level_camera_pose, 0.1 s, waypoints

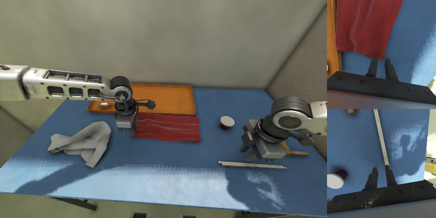R 286 414 191, 0 100 0, -6 0 -100, 22. L -125 424 295, 0 100 0, -6 0 -100, 20. Base. Camera 467, 0 71 71, 100 0 0
R571603298500600500494500400022 L469606324500600500494500400020 B500500500

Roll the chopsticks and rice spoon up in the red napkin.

R565603302500600499493499400022
